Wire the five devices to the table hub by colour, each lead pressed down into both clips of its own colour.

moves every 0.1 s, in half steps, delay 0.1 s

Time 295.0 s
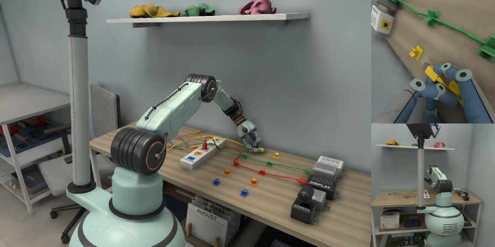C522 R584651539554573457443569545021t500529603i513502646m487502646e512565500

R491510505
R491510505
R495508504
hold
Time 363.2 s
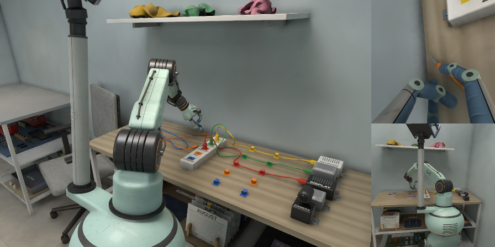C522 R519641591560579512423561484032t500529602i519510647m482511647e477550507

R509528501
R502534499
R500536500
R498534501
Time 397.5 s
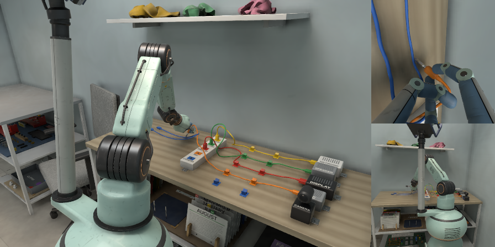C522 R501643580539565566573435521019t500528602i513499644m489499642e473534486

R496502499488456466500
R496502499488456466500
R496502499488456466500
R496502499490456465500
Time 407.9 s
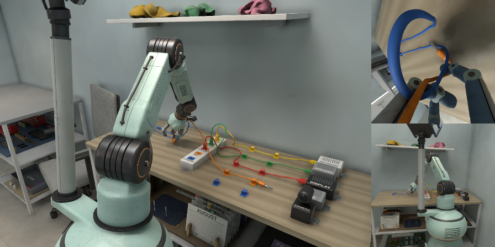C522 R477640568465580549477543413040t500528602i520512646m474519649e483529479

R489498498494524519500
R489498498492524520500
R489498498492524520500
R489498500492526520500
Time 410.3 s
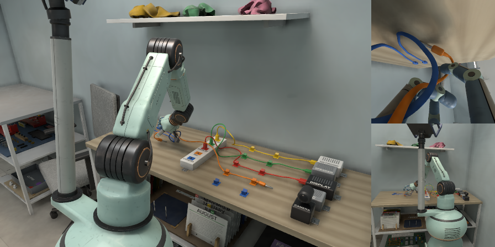C522 R466638570454562563413454481040t500528602i520512646m474519649e482530480

hold
hold
hold
hold
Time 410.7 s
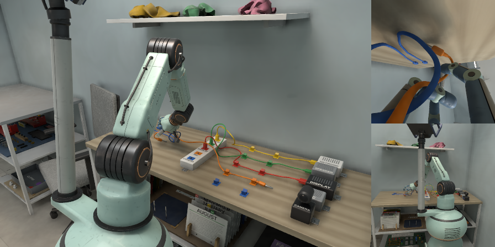C522 R466638570454562563413455481040t500528602i520512646m474519649e483530480

R497500499497504503500
R497502497490514514500
R494504496485520522500
R494506494483522523500
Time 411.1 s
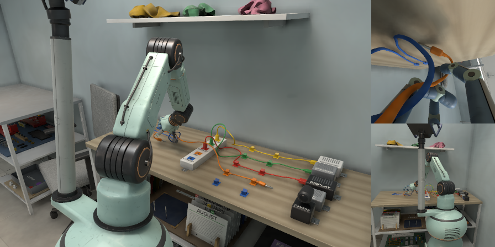C522 R465638569454562563415448489040t500528602i520512646m474519649e482529480

R494506494483524523500
R494504494483524523500
R494506494483522523500
R494506494483522525500
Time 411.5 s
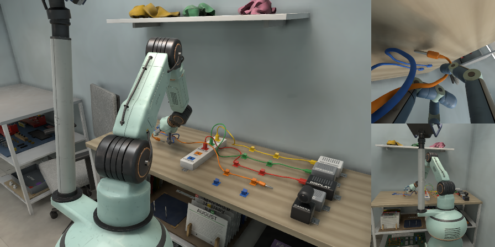C522 R464639568454562563426434511040t500528602i520512646m474519649e482529480

R494506494483522525500
R494504494483524523500
R494504494483522523500
R494504494483522523500
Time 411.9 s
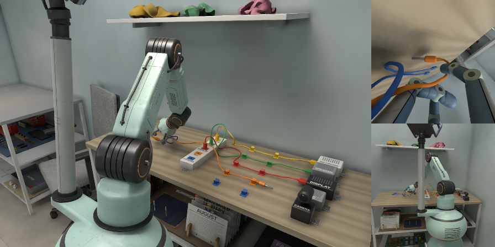C522 R462640566454562563443425532040t500528602i520512646m474519649e482529480

R494506496483524523500
R494504496483524523500
R494506494483522523500
R494504494485522522500
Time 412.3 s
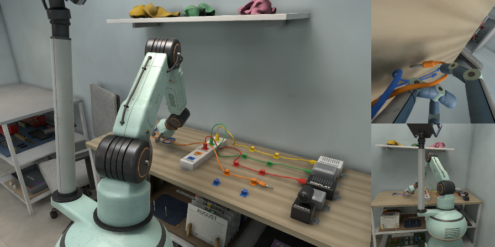C522 R461641565454562563464422551040t500528602i520512646m474519649e481529480

R496504495488518519500
hold
hold
hold
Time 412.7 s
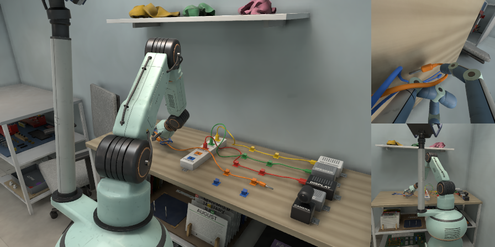C522 R460642564454562563478423559040t500528602i520512646m474519649e481530481

hold
R496508495
R492516488
R489520487
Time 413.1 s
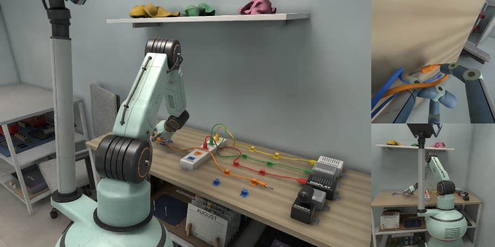C522 R460643564454562563478423559040t500528602i520512646m474519649e481530481

R490518489
R490518489
R492516488
R495510493
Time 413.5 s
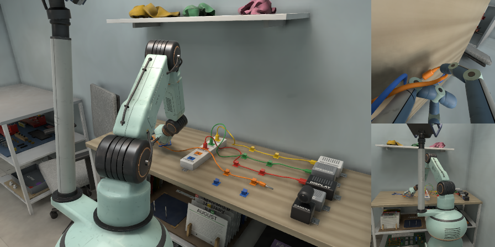C522 R458647561454562563478423559040t500528602i520512646m474519649e481531482

hold
hold
hold
Ri516509501m487504497
Ri524514504
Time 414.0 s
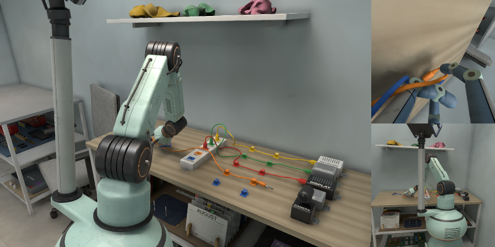C522 R457648560454562563478423559040t500528602i520512646m474519649e481532483

Ri524514503
Ri525514499
Ri521512497
hold
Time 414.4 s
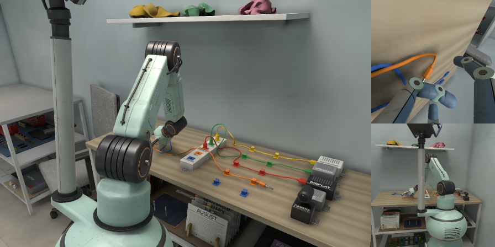C522 R457648560454562563478423559069t500528602i547527650m461523647e481532483

hold
hold
hold
hold
R500474500
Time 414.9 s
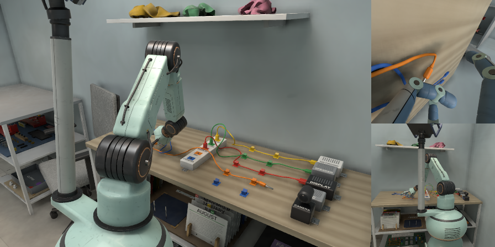C522 R457648560454562563478423559080t500528602i561535647m461523647e481532483

R501446502
R501438508507490491500
R502442516514480480500
R503458527522470471500
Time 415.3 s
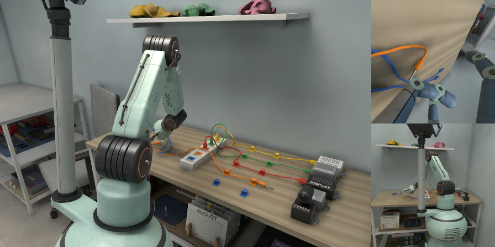C522 R457639561454562564474422557080t500528602i561535647m461523647e479526478

R504474535526462465500
R504486537526458461500
R506488534528458458500
R505490532530458460500
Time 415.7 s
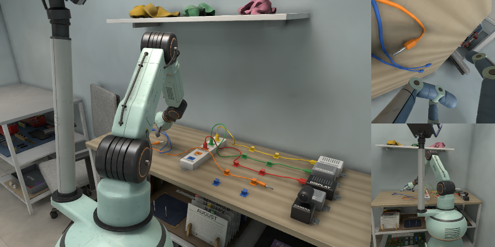C522 R458632568452562562442425531080t500528602i561535647m461523647e479525477

R505490532530458460500
R505490532528460458500
R505490532528460458500
R504492530526460459500
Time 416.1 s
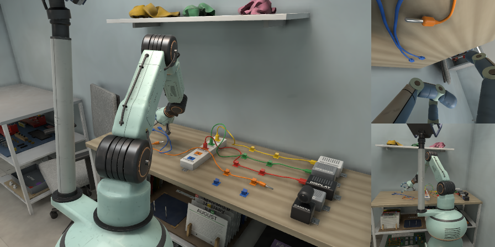C522 R459630575452564561417445493080t500528602i561535647m461523647e478527479

R504492530526458459500
R504492530526458459500
R504492528526460459500
R504492528526460459500
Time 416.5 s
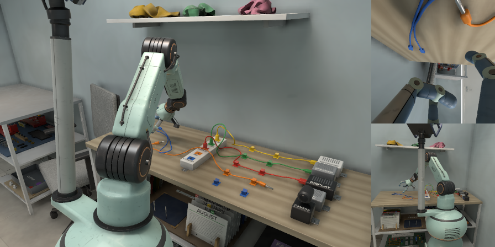C522 R460628582453567558413477457080t500528602i561535647m461523647e478529481

R506492530526458459500
R506494530526458459500
R506494530526458459500
R506492530526458459500
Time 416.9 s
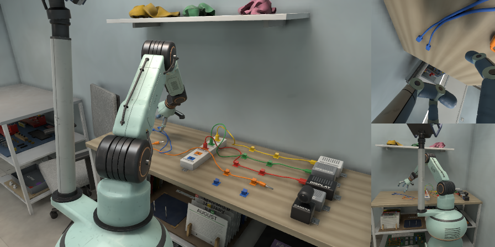C522 R461626588456569557430514430080t500528602i561535647m461523647e477532484

R507494532525458457500
R507498532525460457500
R506500534523460458500
R506508534523458456500
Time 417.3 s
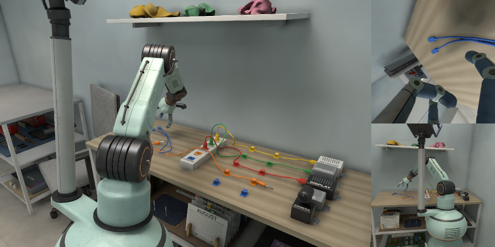C522 R463625595460572558465546419080t500528602i561535647m461523647e476535487

R505516532521458457500
R502524529519458457500
R500530525518458460500
R498544524513464466500
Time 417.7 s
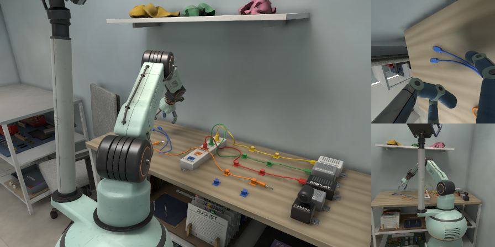C522 R464628602466575557510563423080t500528602i561535647m461523647e475541491

R495556523508476476500
R494558519504488488500
R494550513
R498528505502500499500
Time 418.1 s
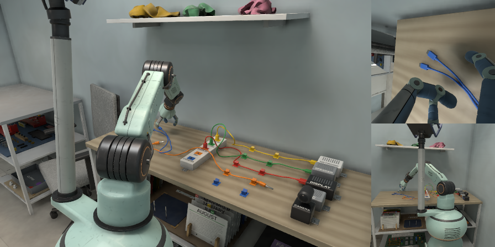C522 R463640607469577556537564432080t500528602i561535647m461523647e474551496

R498510501
hold
hold
R496508514501498502500
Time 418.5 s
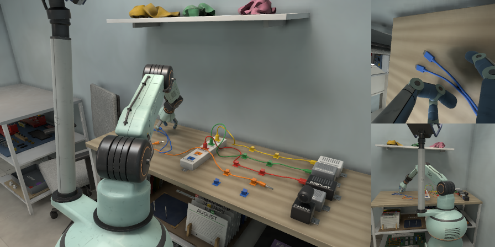C522 R463643608469577556537564433080t500528602i561535647m461523647e473554497

R490516527503496501500
R489518529503496501500
R490514525
R492508513503498501500
